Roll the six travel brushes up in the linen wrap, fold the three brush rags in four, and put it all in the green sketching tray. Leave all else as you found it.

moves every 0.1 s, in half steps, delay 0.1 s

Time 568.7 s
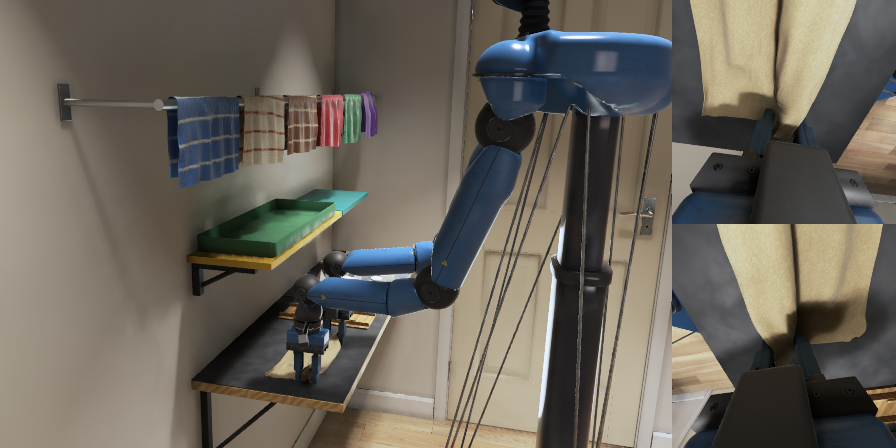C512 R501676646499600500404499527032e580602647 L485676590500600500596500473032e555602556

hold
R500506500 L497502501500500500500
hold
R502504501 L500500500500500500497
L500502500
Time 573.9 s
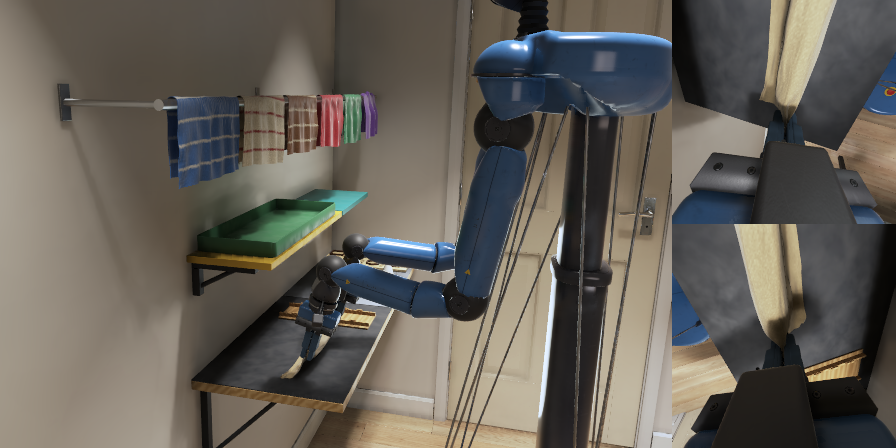C512 R500660647474596507407473526008e596606647 L484660590473596507592528474007e571606549

R502466501505500521500 L502468501505500521500
R499466502506500519500 L502466501506500519500
R499466502506500519500 L501466503506500519500
R500466500505500521500 L501466503505500521500
R500464500505500521500 L502464501505500521500
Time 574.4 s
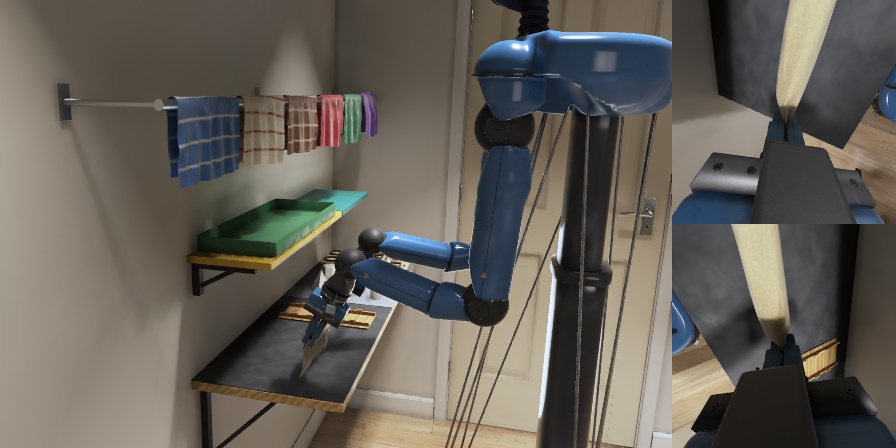C512 R501650647456589513414454524008e606607647 L485650591456589512586546476007e580607544

R501460503505500521500 L502462501505500521500
R501460503506500524500 L499460502507500522500
R502462501507500522500 L499462502507500522500
R499464502506500519500 L501464503506500519500
R499470502503500516500 L501470503505500517500
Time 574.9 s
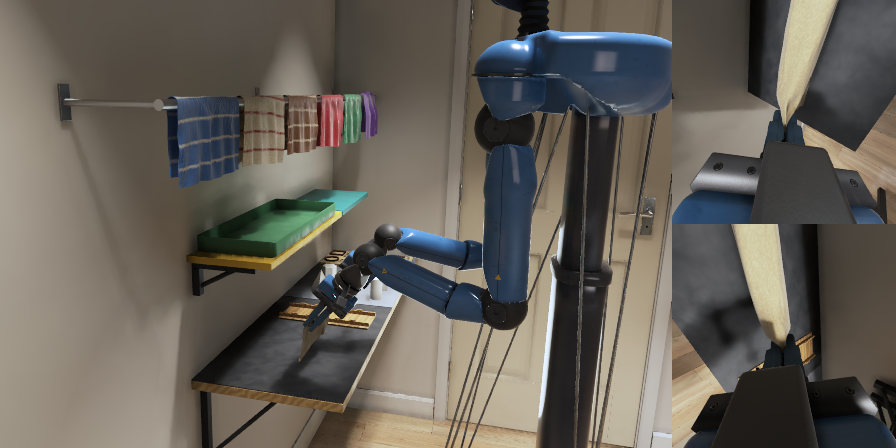C512 R501640647439577517426436521008e615607648 L485640591439577517574564479007e588607539

R502478501502500511500 L499478502502500511500
R500488500502500507500 L500488500502500507500
hold
L500500500
hold
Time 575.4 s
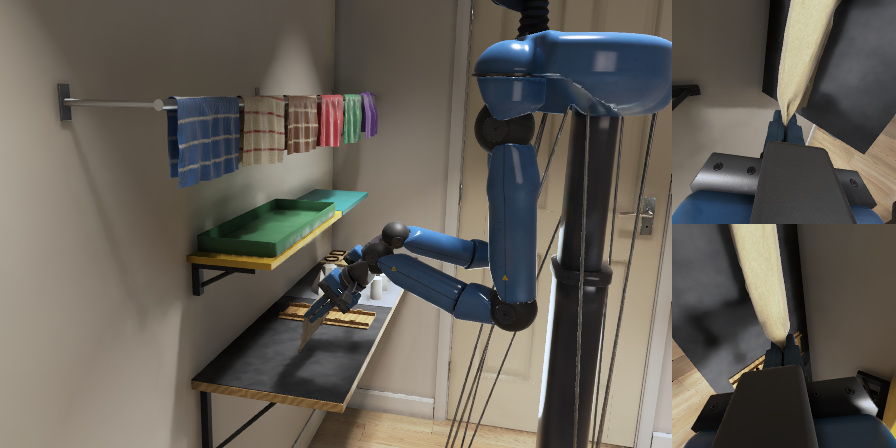C512 R501635648432571519432429519008e619606649 L485635591432571519568571481007e591606537

hold
hold
hold
hold
hold
hold
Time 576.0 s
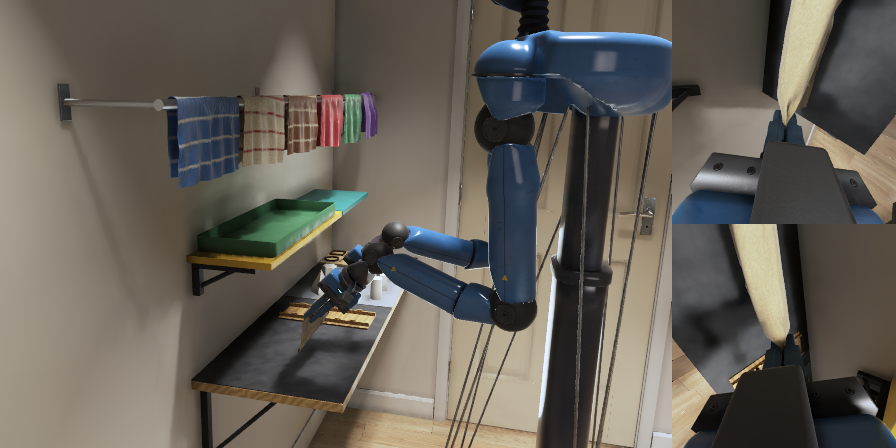C512 R501635648432571519432429519008e619606649 L485635591432571519568571481007e591606537

hold
hold
R500486500501500504500 L500486500501500504500
R499472502502502507500 L499472502502500507500
R501462503503502510500 L501464503503500510500
R501458503504500512500 L501460503502500511500
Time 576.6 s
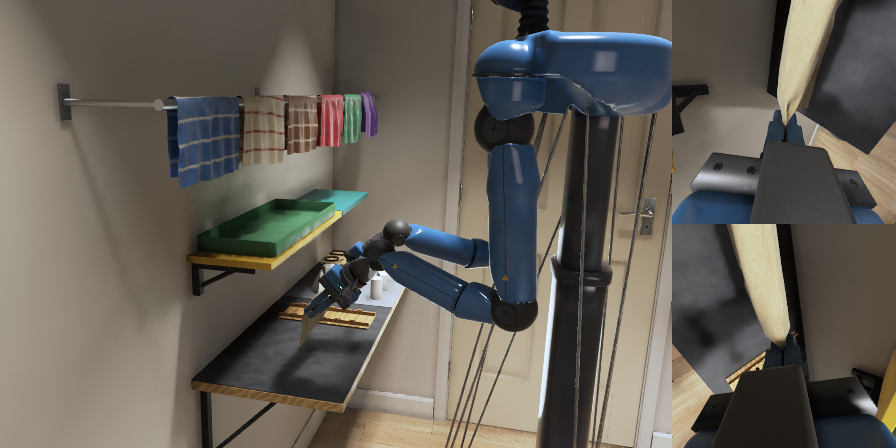C512 R501631648430568520435427519008e619606649 L485631592429568520566573482007e591606536

R501454503504500514500 L499454502504500512500
R499452502504500514500 L499452502504500512500
R499452502504500512500 L499452502502500511500
R499452502503500510500 L499454502502500511500
R499454504503500510500 L499454502503500510500
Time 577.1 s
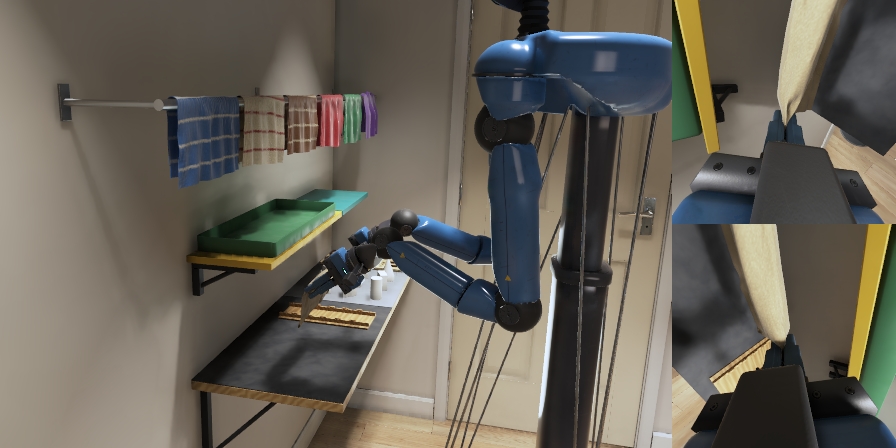C512 R501618648422559522444419516008e622606650 L485618592422559521557581484007e593606535

R499456504503500510500 L499454502503500510500
R499456502501500509500 L499454504503500510500
R499454502501500509500 L501456504503500510500
R499454504502500507500 L499456504502500507500
R499454504502500507500 L499454502502500507500
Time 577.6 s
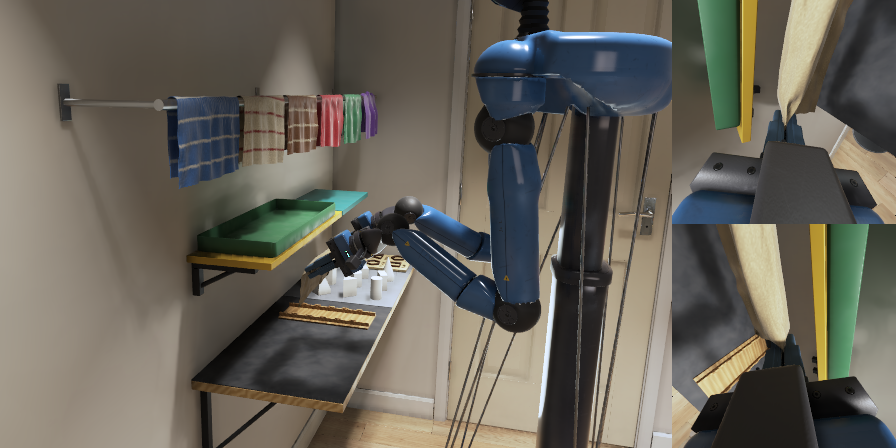C512 R500606649417552523450414514008e622606650 L485606593417551523550586486007e592606535

R499454504502502507500 L499454502502500507500
R499456502502502507500 L499456504502500507500
R497456501501500509500 L497456503502500507500
R497456503503500510500 L497456503502502507500
R494458504504500508500 L494458504504500508500
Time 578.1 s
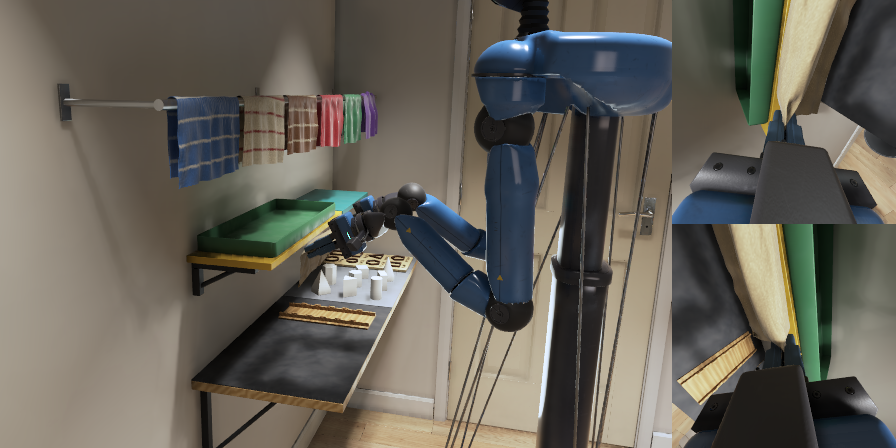C512 R500593650414545524457411513008e619606649 L484593594414546524544589487007e589606537

R492458506502500507500 L492458504504500508500
R492458506 L492460506
R490460505501500504500 L489462507501500504500
R483462507 L485462507
R478464509 L478462509
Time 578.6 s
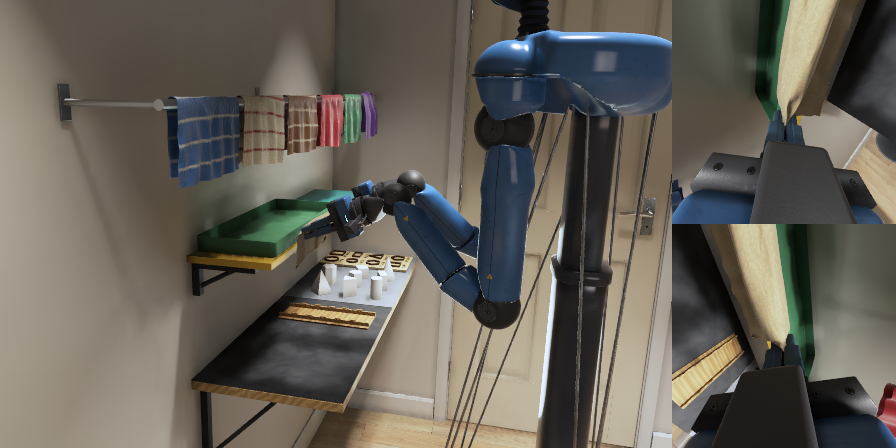C512 R497582651412540525461409511008e613607648 L482582595412541525539591489007e584607541

R473468511 L471468509
R468476512 L469476510
R464486511 L464486511
R462492510499502497500 L462494512499500497500
R460496511 L460496511
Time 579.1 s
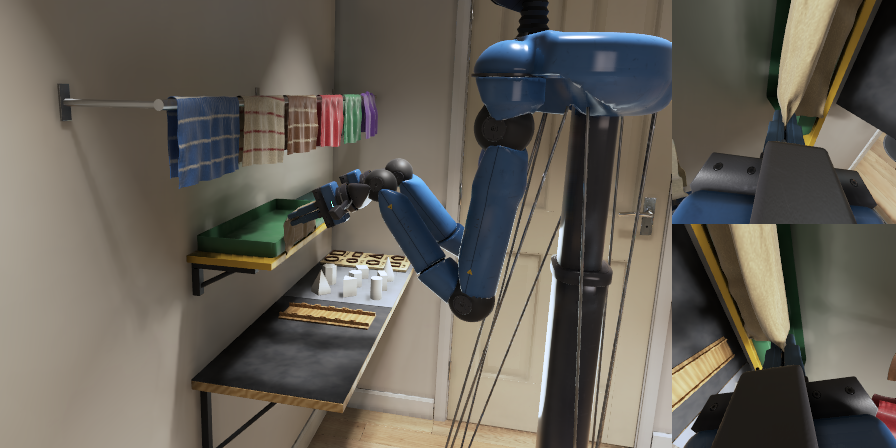C512 R489575654412541525461409511008e599607646 L473576598412541525539591489007e573606549

R460498511499500497500 L460498511499500496500
R467498509499500497500 L467500509
R476498508499500497500 L474498508499500497500
R487498506
R497498501 L498498499
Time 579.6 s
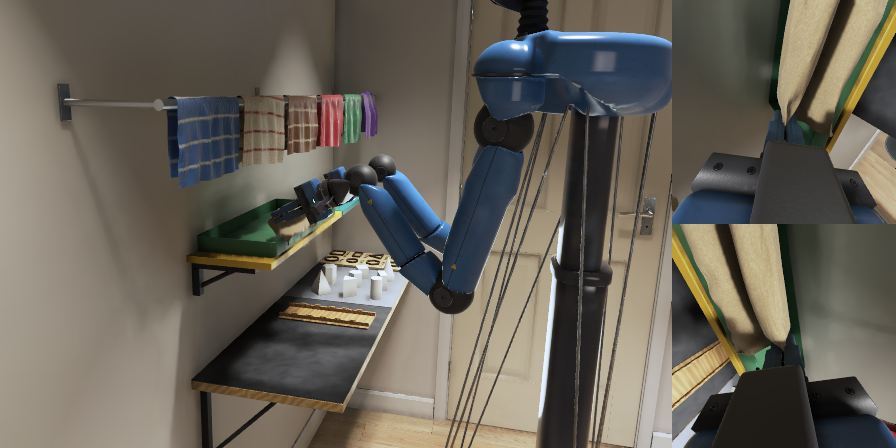C512 R479575657413543525458410512008e589605646 L463575601414544524542590488007e563604555

L503498499
hold
hold
hold
hold
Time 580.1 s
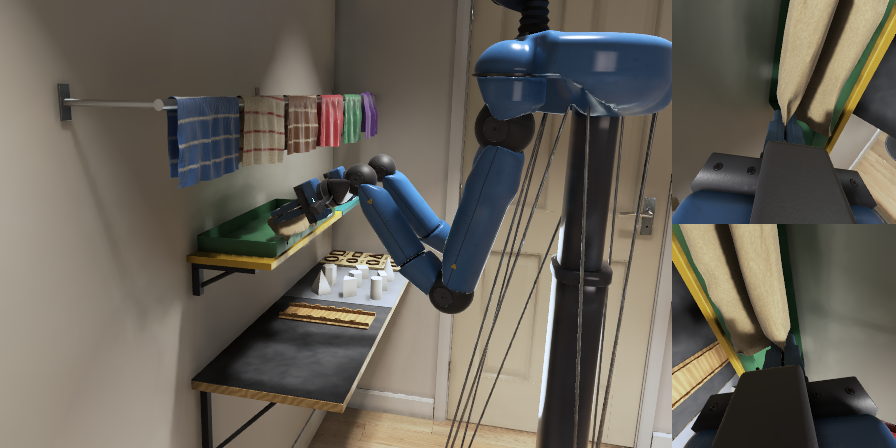C512 R479575657413543525458410512008e588605646 L463575601414544524542590488007e563604555

hold
hold
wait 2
R491500501 L492500504
R482500504501500498500 L483502505
R476502506499500497500 L476502506501500498500
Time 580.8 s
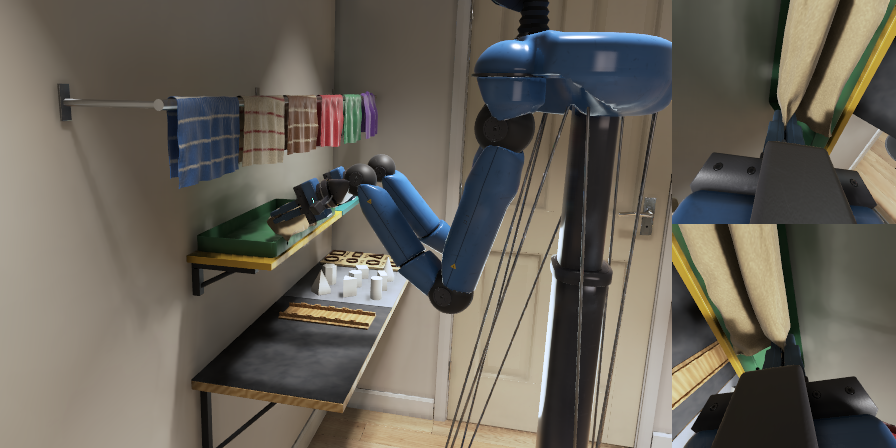C512 R479575657413543524458410512008e588605646 L463575601414544524542590488007e563604555

R472502507 L472502507
R469502508499500497500 L470502506
R469502510 L469502508499500497500
R469502508 L469502508
R469502508501500498500 L471502509
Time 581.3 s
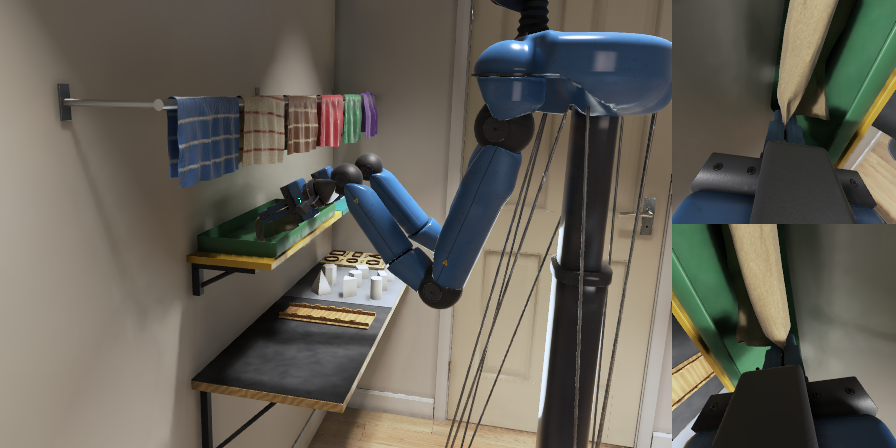C512 R471576659414546524456411512008e581603647 L455576603414546524544589488007e557602558

R471502509 L472502507501500498500
R471502509499500497500 L472502507
R474502508 L474502508
R476502506 L476502506499500497500
R476502506498500499500 L476502506
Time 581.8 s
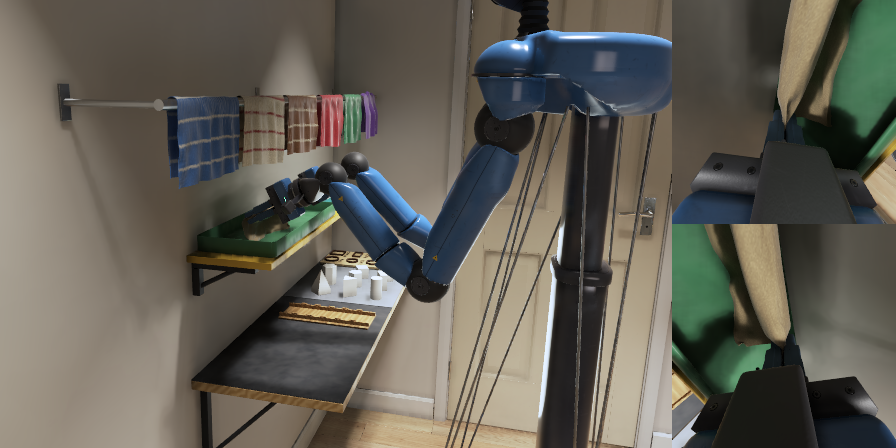C512 R462577662415547524454412513008e574600648 L447577605415547524545588488007e551600561

R476502506499500497500 L478502507
R479504505 L479504505
R479502505 L477502505499500497500
R478502507 L478504507
R478504507499500497500 L478504507
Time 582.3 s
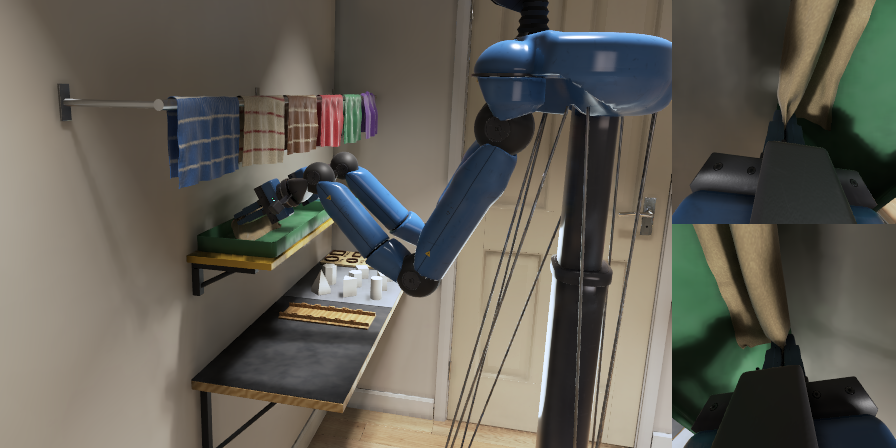C512 R456578663416549523453413513008e569598648 L440578607416549524547587487007e546597563

R478504507 L479504505
R476504506 L479504505501500498500
R475506506 L476506506
R475508506499500497500 L474508508499500497500
R475512506 L474510508
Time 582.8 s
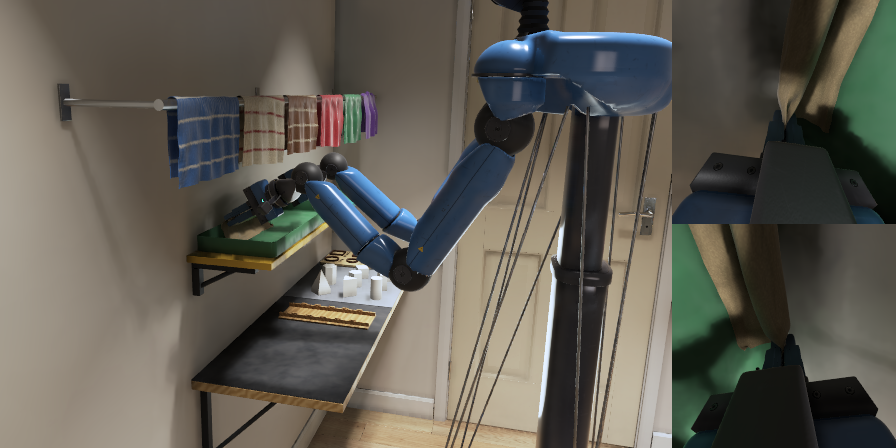C512 R449580665417550523452413513008e564595649 L434580609417550524548587487007e541595564

R476510508 L474510508
R480510508 L479510505
R483506505 L484506503501500498500
R493502502 L493502502
L499500502
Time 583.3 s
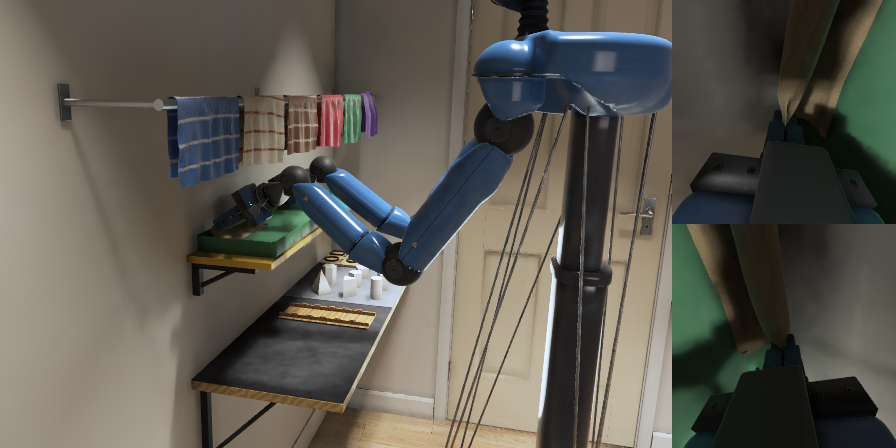C512 R442583667417551523451414514008e560593650 L427583611417551523550586486007e537592566

hold
hold
R500500500
hold
hold
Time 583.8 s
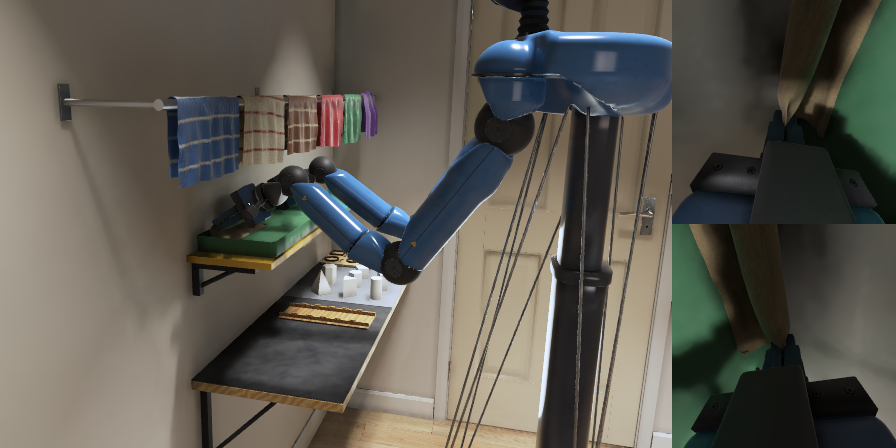C512 R442583667417551523451414514008e560593650 L427583611418552523550586486007e537592566

R500498500501500498500
hold
hold
hold
R503502499 L501502498
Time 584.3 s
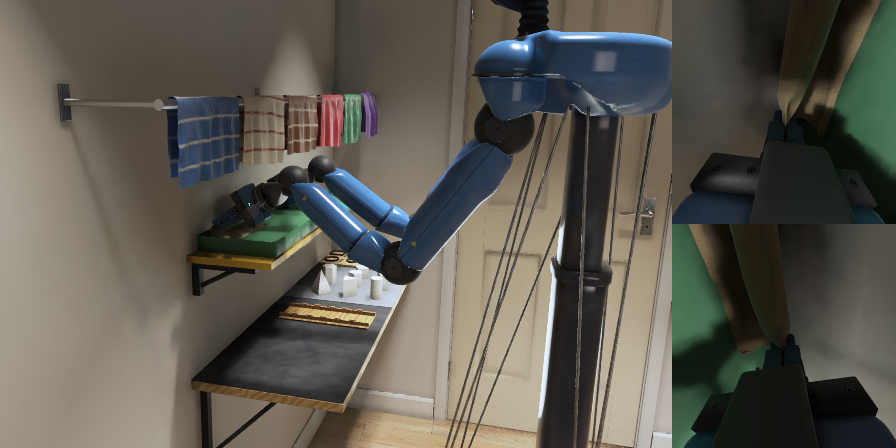C512 R442583667418552523450414513008e560593650 L427583611418552523550586486007e537592566

R503506499498502499500 L501506498
R502508501 L503508499498500499500
R502508501 L503510499
R503510499498500499500 L503510499
R503510499 L503510499499500497500
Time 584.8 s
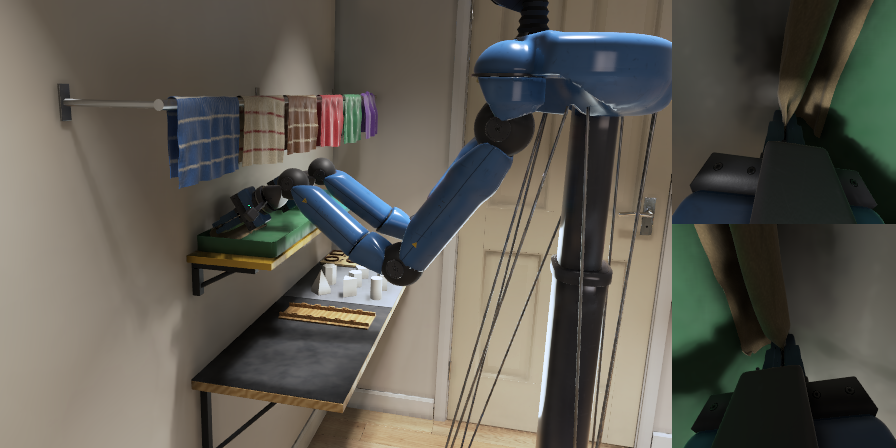C512 R443585667418552523450415514008e560593650 L427585611418552523550585486007e538592565

R503510499 L503510499
R503510499 L503510499
R504510499499500497500 L504510499
R504510499 L504510499501500498500
R504510499 L504508499
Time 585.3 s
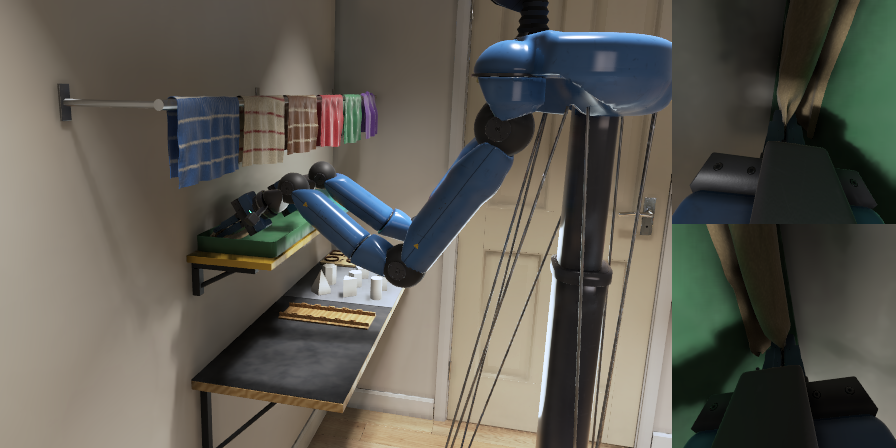C512 R443588667419554522448416515008e562594650 L428588611419553523551585485007e539593565

R503508499 L503506499
hold
L500500500498500499500
hold
L502500501
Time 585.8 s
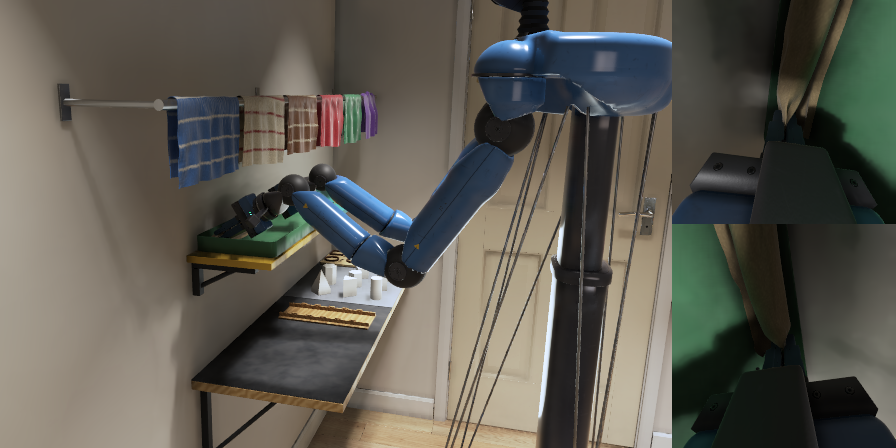C512 R444590667419554522448416515008e562594650 L428589610419554522552584485007e539593565

hold
hold
L503498499
R503498499
hold
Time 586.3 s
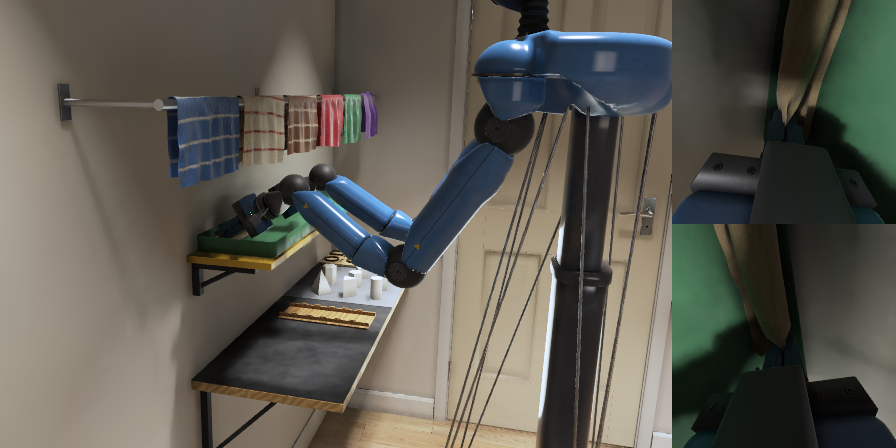C512 R444590667419554522448416515008e562594650 L428589610419554522552584485007e539594565

hold
R500498500
hold
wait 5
R500498500500500500507 L500498500
L500496500
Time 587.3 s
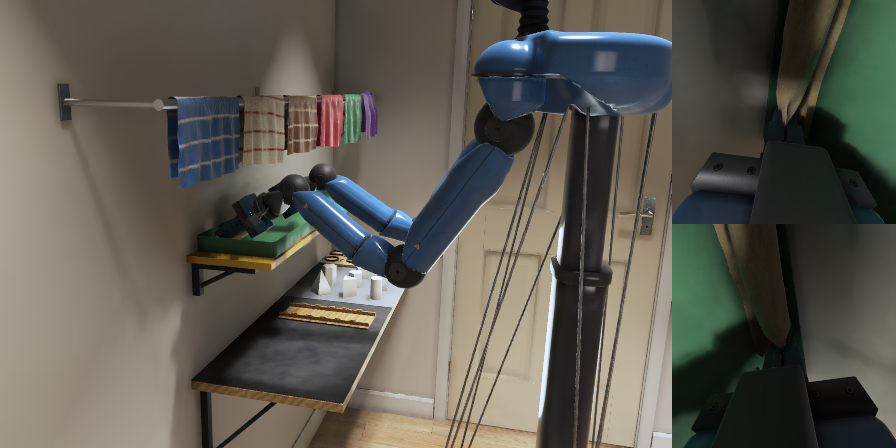C512 R444589667419554522448416515008e562594650 L428590610419554522552584485007e539594565

R500498500501500498510 L500496500500500500503
R502496501
L503496499500500500508
R501496498 L503496499
L500496500500500500505
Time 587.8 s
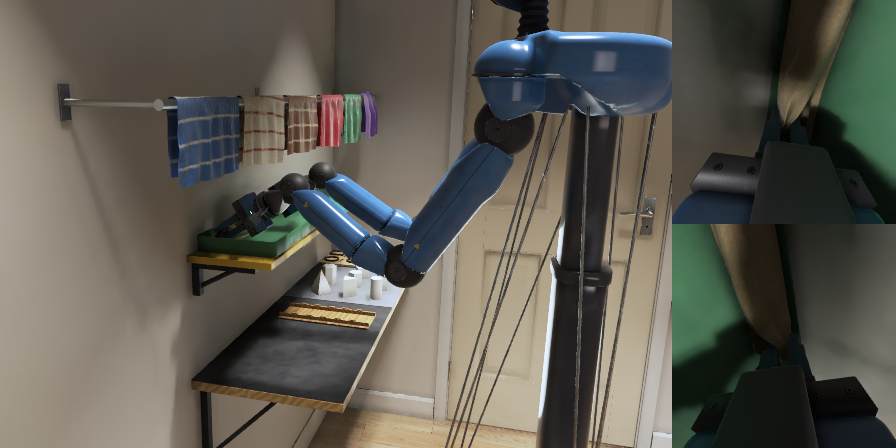C512 R444589667419555523447416515018e562594650 L428589610419554522552584485015e539593565

R500498500
R502498501499500502503 L500498500
R504498501 L503498499
R506496502500500500504 L506496496
R508494501 L508494494
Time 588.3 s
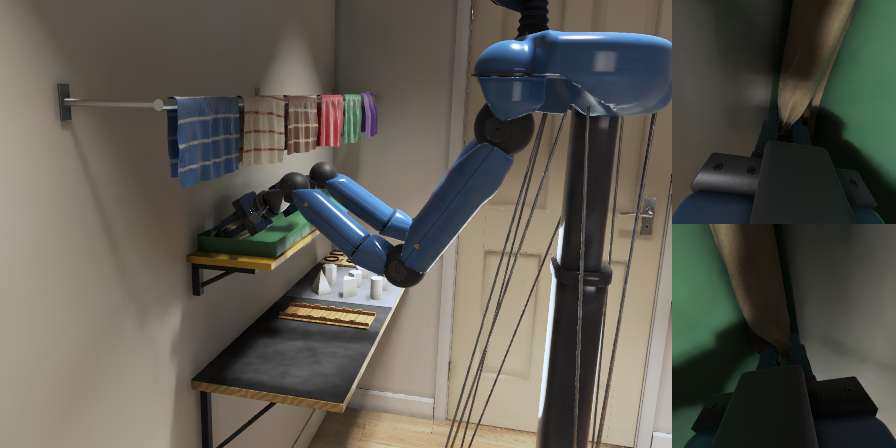C512 R444588667419554522448416515022e562594650 L428588610419554522552584485020e539593565

R511494500 L509494493500500500503
R515494501 L510494491
R516492503 L512492491
R516490503 L513492492
R515490501500500500503 L514490490
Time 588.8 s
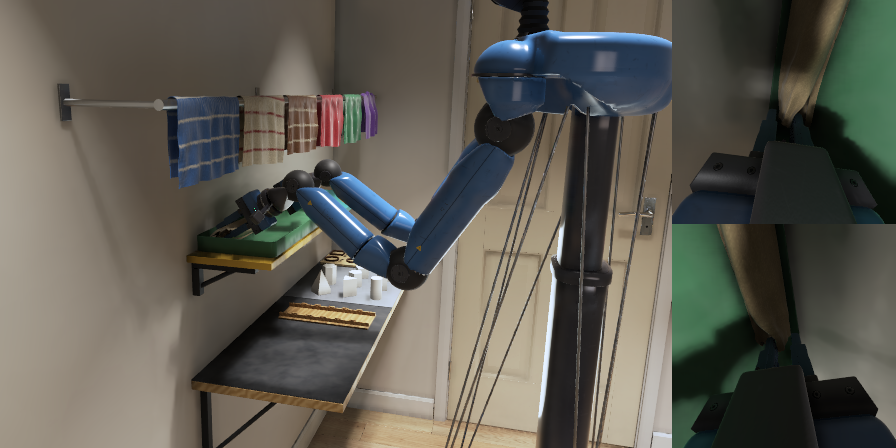C512 R448586667419554522448416515022e564595650 L431586608419554522552584485023e540594564

R517492500 L514490490
R517490500 L513490492
R515490499 L513490492
R515488499 L515490493500500500503
R518488498 L516488491
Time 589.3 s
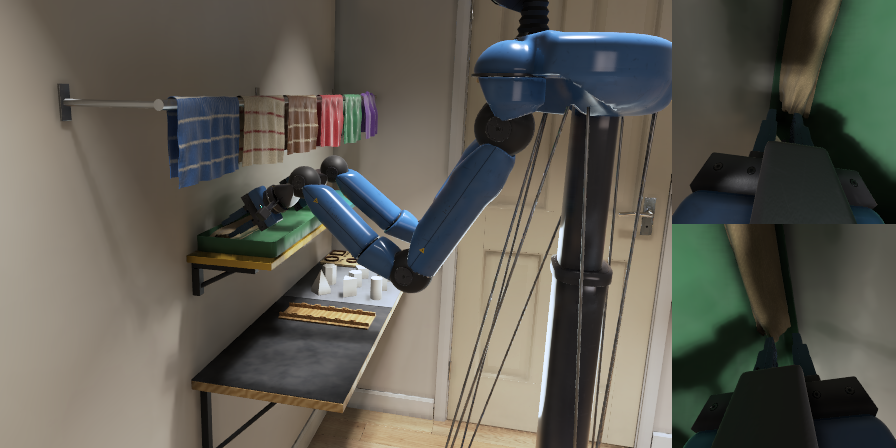C512 R452584667419554522448416515025e566596650 L435584606419554522552584485023e542596563

R520486499 L518486492
R522486497 L520486492
R523486495500500500503 L522486493500500500504
R528484493 L526484492502500501500
R531482490 L533482491501500503500
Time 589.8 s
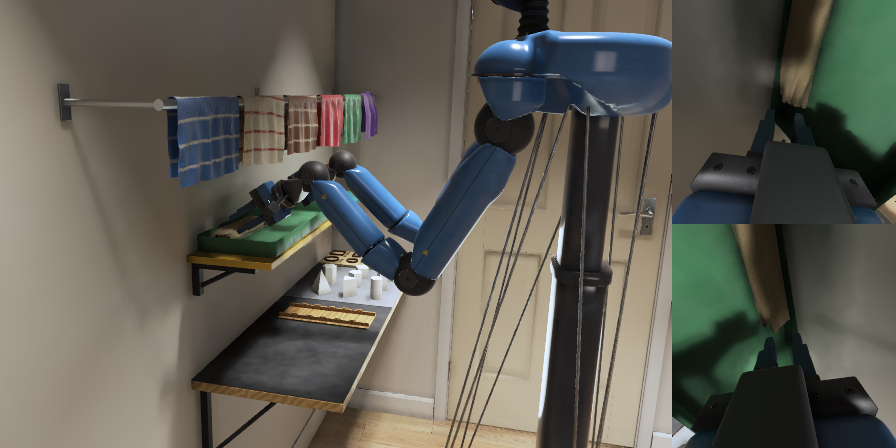C512 R458580666419554522448416515025e568597650 L440580603419554522552584485027e544597562

R536480489501500503500 L538480490501498503500
R538480490502500505500 L538480490501498503500
R538482490 L538482490502500505503
R533484491501500503500 L533484491
R526486492501500503500 L526486492501500503500
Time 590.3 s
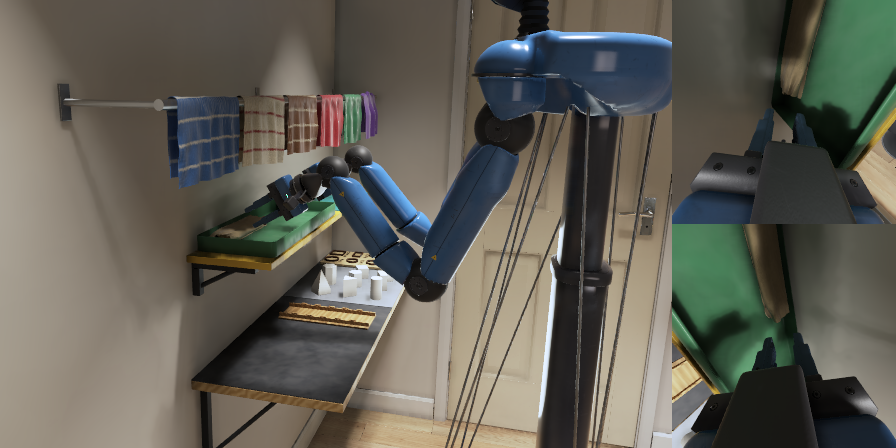C512 R468575664418552523450414514028e573600649 L451575601417551523549586487030e550600560

R517490495501500503503 L517490495
R507496498
L500500500
hold
hold
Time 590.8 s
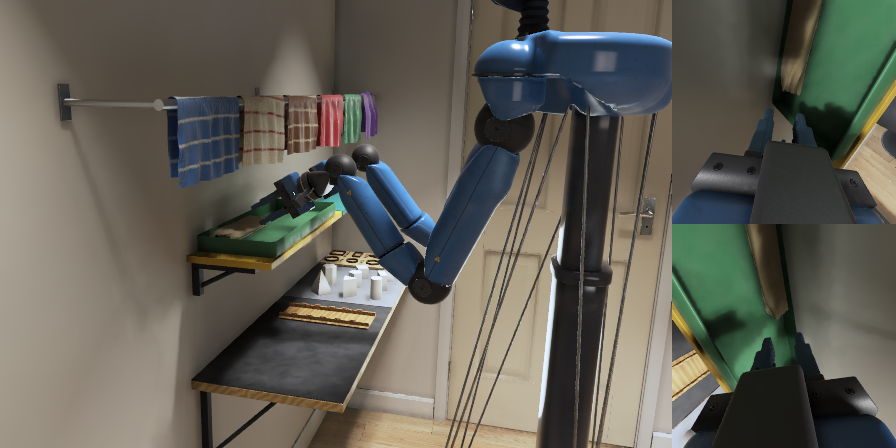C512 R471573663417550523451414513031e576601648 L454574600417550523549586487030e552601559

hold
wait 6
B497500500
B487500500
B471501500
B458501500
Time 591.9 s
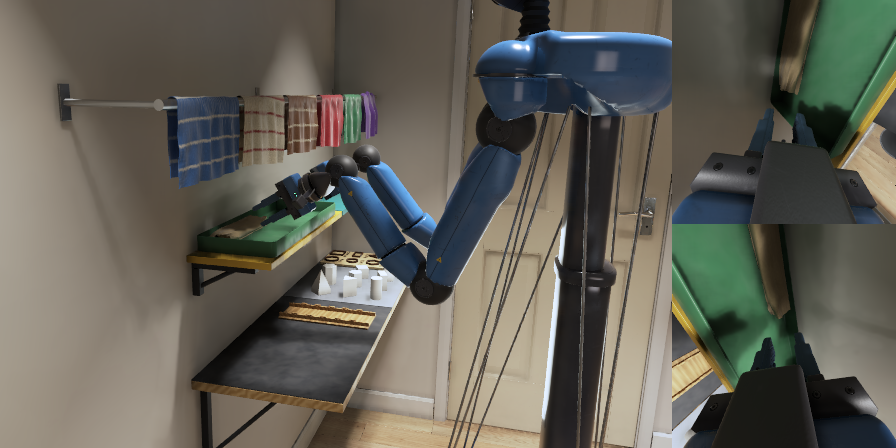C512 R473574662417551523451414513031e578601647 L455575599417551523549586487030e554601559

B452501500
B454501500
B464501500
L490506503500500500500 B481500500
hold
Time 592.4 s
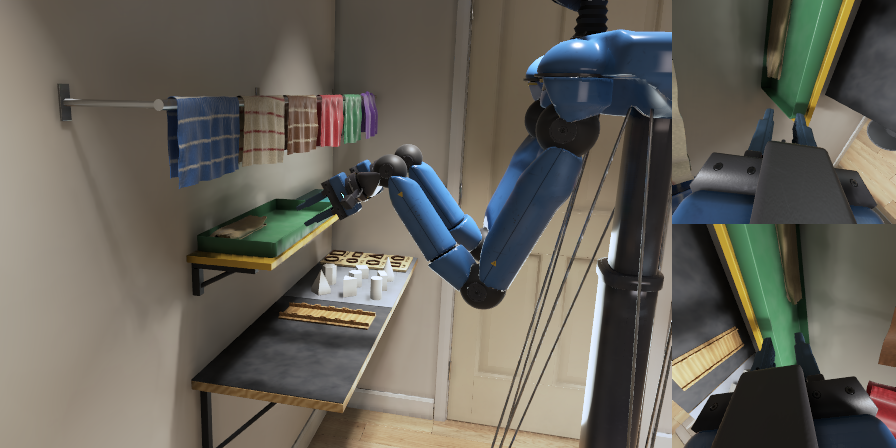C512 R500572655416549523452413513031e601601641 L482572592416549523548587487030e577601552

hold
hold
hold
hold
hold
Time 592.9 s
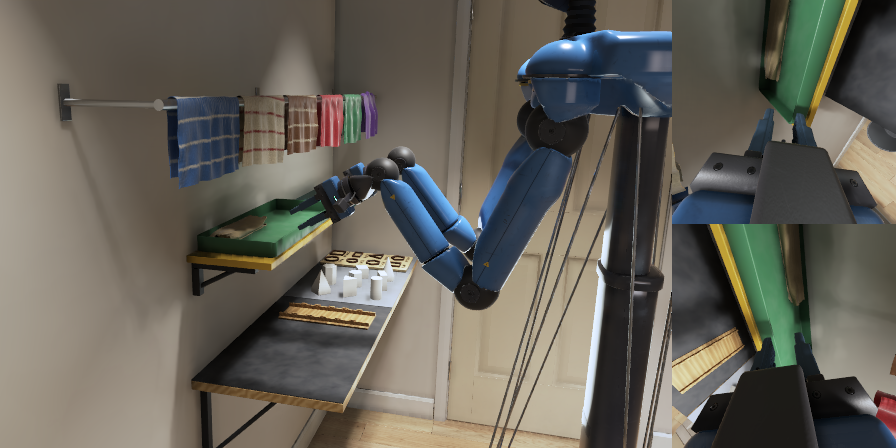C512 R495574656417551523451414513031e601601641 L478574593417550523549586487030e577601552

hold
hold
hold
hold
R503494499 L503494499
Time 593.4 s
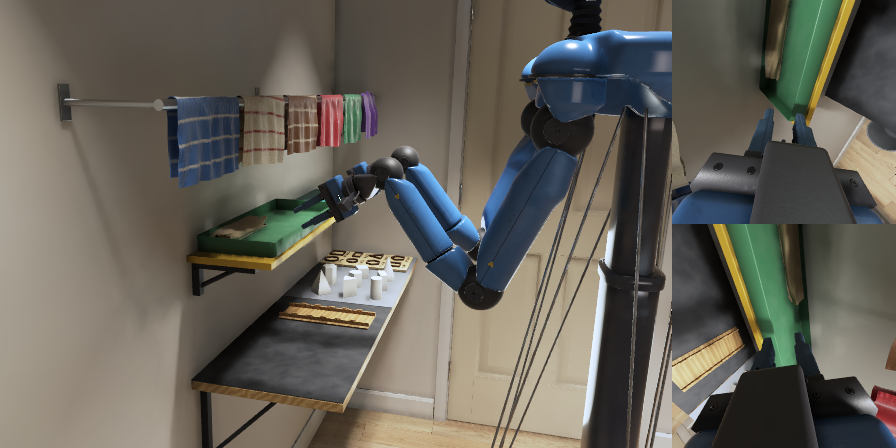C512 R496574656417551523451414513031e602601641 L479574593417550523548587487030e578601552

R505482498e500486500 L505482498e500486500
R504468499e502468501 L504468499e503468499
R502456501e500458500 L502456501e500458500
R500450500e494456500 L500450500e494456504
R498452499e494458500 L498452499e494458504
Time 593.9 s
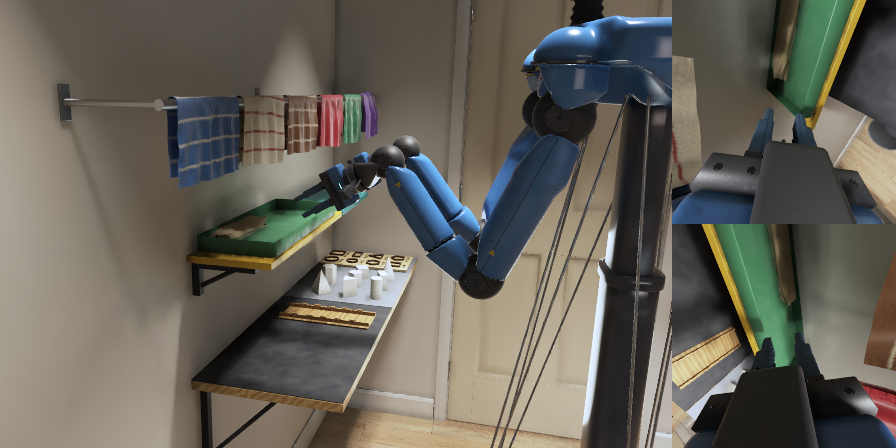C512 R497565655417550523451414513031e601595641 L480566592416550523548587487030e578595552

R498458499e498460499 L498458499e497460501
R500460500e500460500 L500460500e500460500
R502460501e502460501 L502460501e500460500
R502462501e502462501 L502462501e503460499
R502460501e502460501 L502462501e503460499
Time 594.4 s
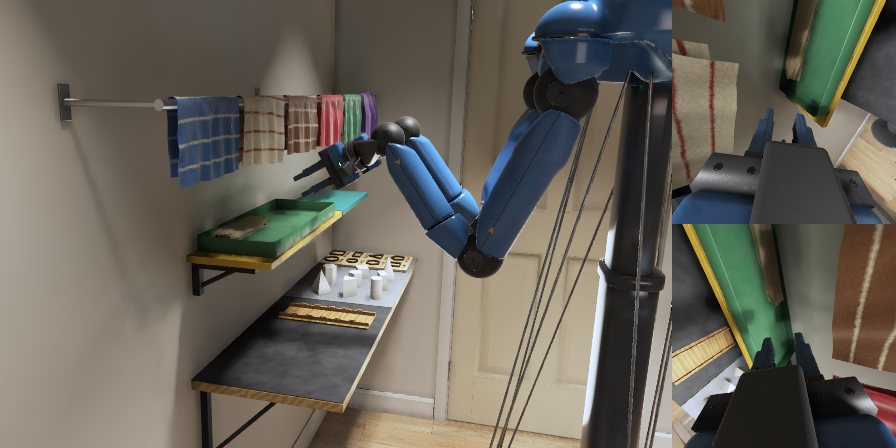C512 R497553656417550523451414513031e600583641 L479554593416550523548587487030e577583553

R500466500e504460499 L500466500e505462498
R500478500e511468500 L500476500e508468494
hold
hold
hold
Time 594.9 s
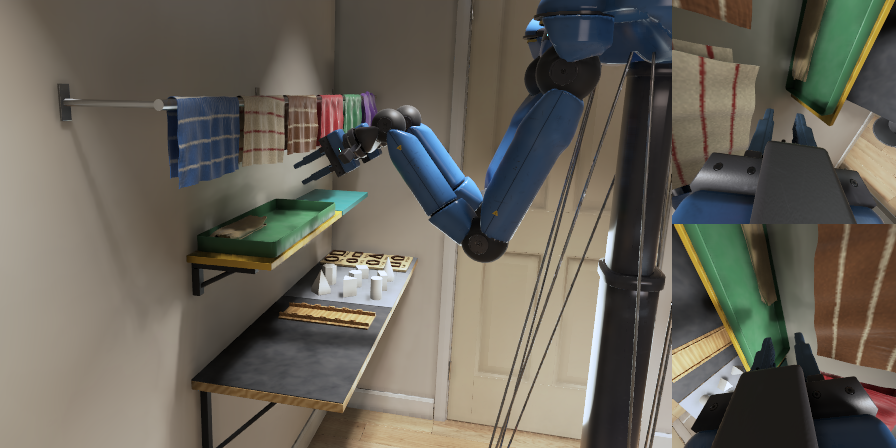C512 R497548656417550523451414513031e602575641 L479548593417550523548587487030e578574552

R498496499
hold
R500496500 L501494503
R502484505 L504484508
R503474510 L505474517
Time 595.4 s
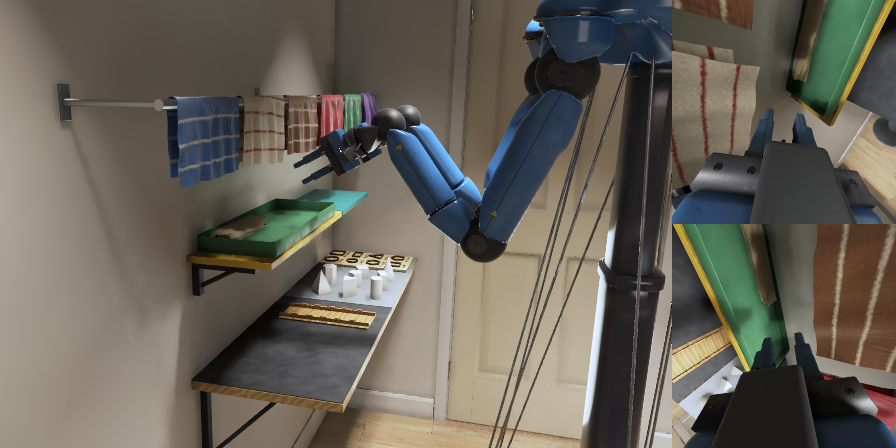C512 R497547656417550523451414513031e601575641 L479547593417550523548587487030e578575552

R504468514501500503500 L505468523499500502500
R503464516 L505462527501500503503
R503458516499500502500 L505458527501500503500
R502456518499500502503 L506456530
R502454518501500503500 L506454530499500502500
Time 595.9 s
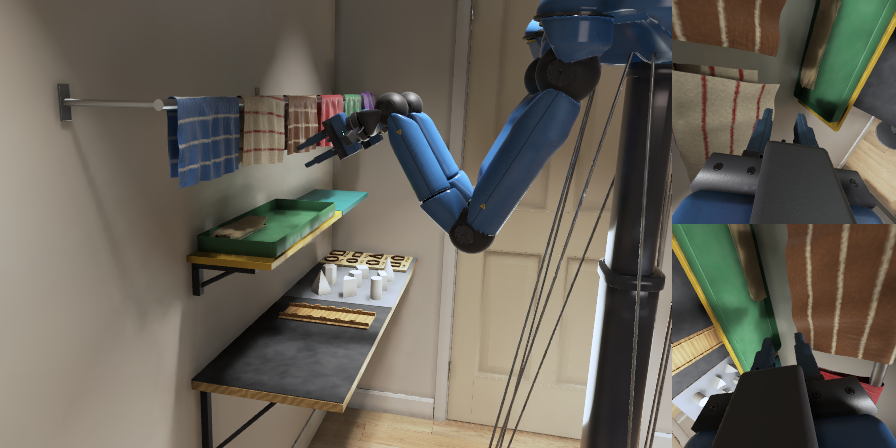C512 R497537660416549523453413513031e596572643 L481537600416548523547588488033e573571558

R502452518501500503500 L506452532
R504452518 L506452532
R502452518499500502500 L506452532501502503500
R500452517 L506452530
R500452517 L504452529
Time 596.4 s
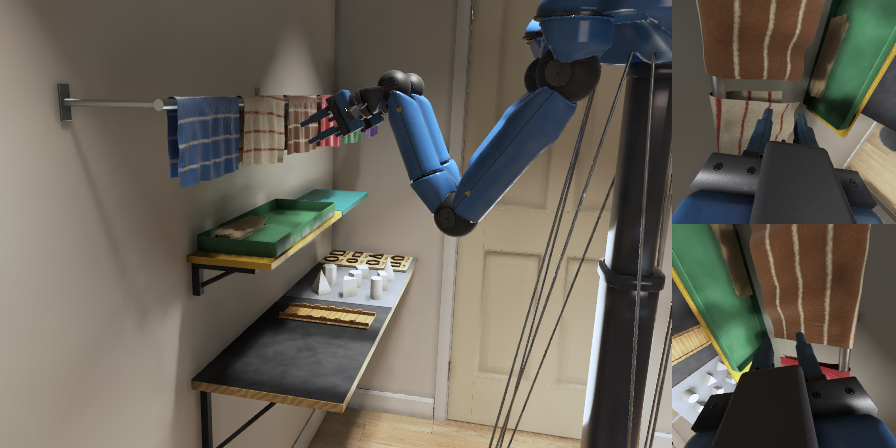C512 R498524665415547523455412513034e586567646 L482524609415547524545588487033e566565568

R498452516 L501452528
R494450517 L496450530500500500503
R487448519 L491446531
R484446520501500498503 L489446532499500497500
R484448520 L487448531
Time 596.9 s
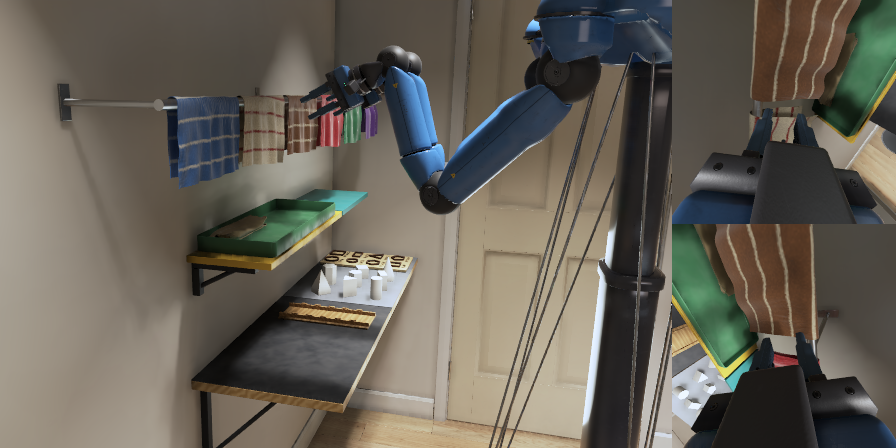C512 R496510670415547523454412513034e575558651 L481510617415547524545588487033e559555578

R485454518 L488454528
R486462514 L490462522
R492470510498500499500 L495472515
L498484506501500498500
R500496500
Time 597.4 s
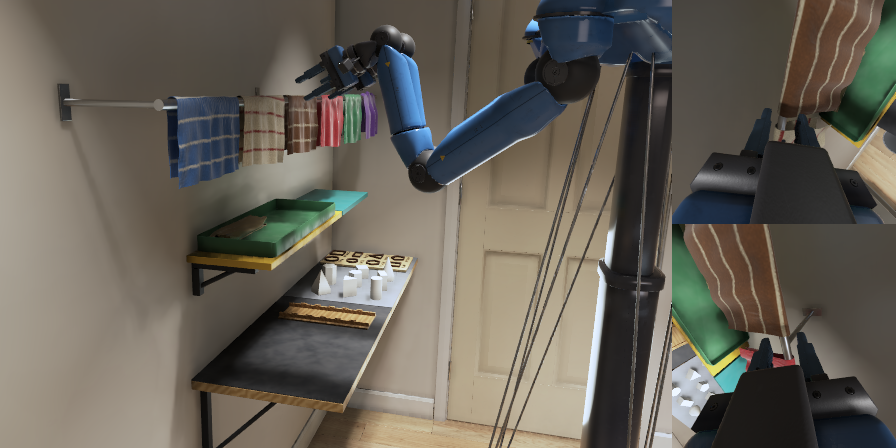C512 R492499674416548523453412513037e565548655 L478500623416548524546588487036e553544586

hold
hold
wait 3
R503500499
hold
hold
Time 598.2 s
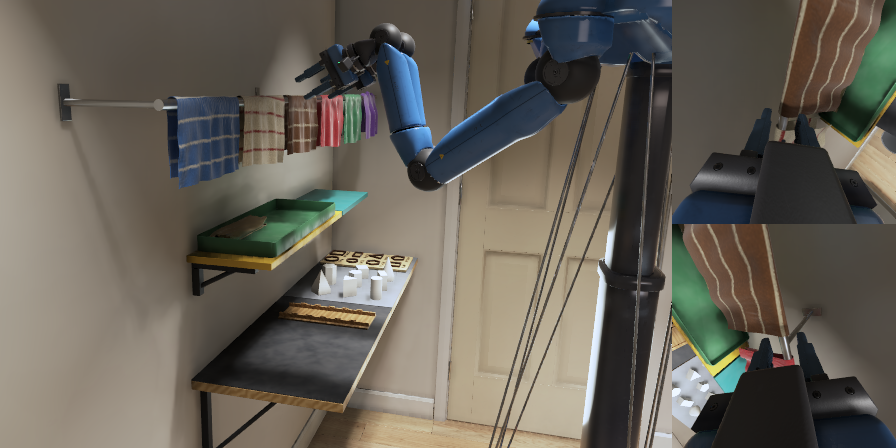C512 R492500674416548523454412513037e565547655 L478500623416549524547587487036e553543586

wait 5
R500500500 L499500502
R492504497501500498500 L494504504
R485508495501500496500 L488508509499500497500
R479510494499500496500 L483512511498500495500
R475512493498500493500 L479512512
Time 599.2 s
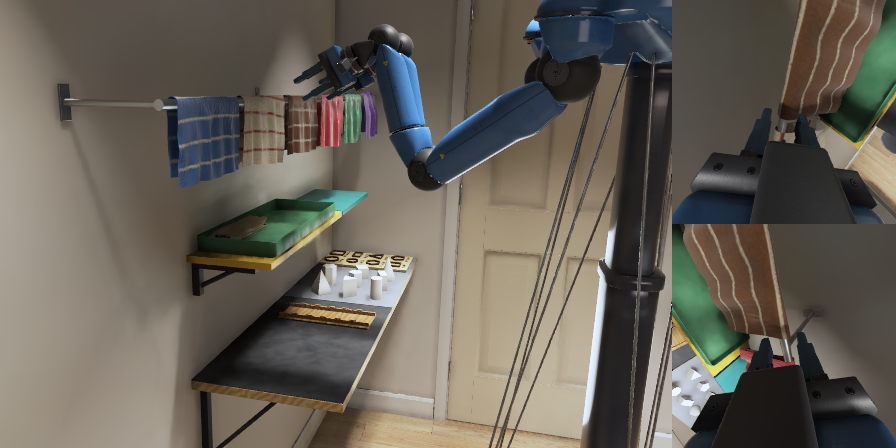C512 R491501673416549523452413513037e565547654 L477501624416550523548587487036e553543586

R475514493 L480512510499500497500
R478512496499500497500 L482512508499500496500
R485510501499500497500 L485510507
R488508504 L486506504
R488506504501500498500 L489506502500500500500
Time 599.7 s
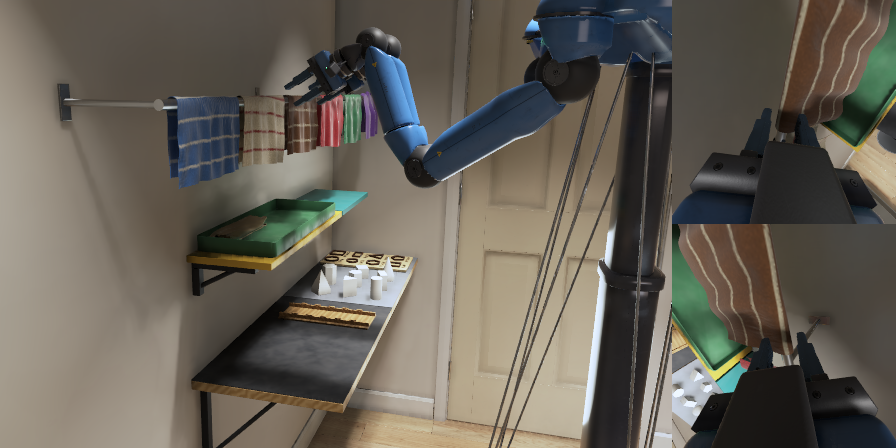C512 R484504672419553523449415514037e564546653 L471504627418553523551585486036e551541586

R488508504 L488508504499500497500
R489506502 L488508504
R489508502 L489506502
R490506503 L493506502
R495502502 L495504502
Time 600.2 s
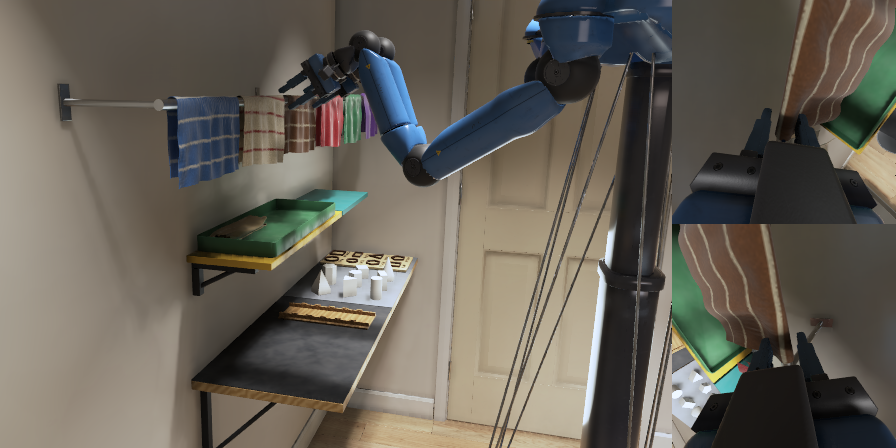C512 R481507673419554523448416514037e564546653 L468506628419554522552584485036e550540585

hold
R500500500
hold
hold
hold
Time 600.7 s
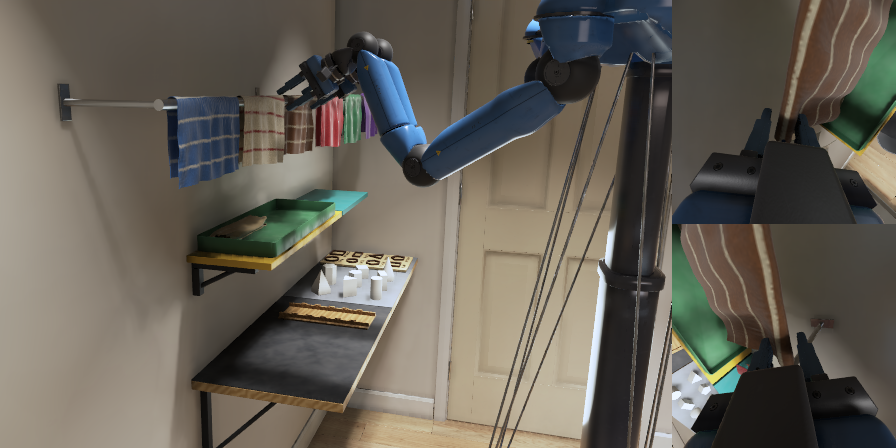C512 R480507674419554523448416514037e564546653 L467507628419554522552584485036e550540585

hold
hold
hold
hold
hold
